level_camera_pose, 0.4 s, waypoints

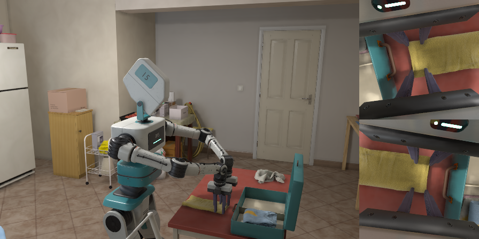R 228 874 1653, 3 100 7, 92 0 -40, 34. L 269 874 1748, -3 100 -6, -92 0 40, 34. Base. Camera 895, 0 21 98, 100 0 0
R557718663503600507592500460034 L567718687497600494408500540034 B500500500

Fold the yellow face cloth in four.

R557719663503600506592500460034 L567719687
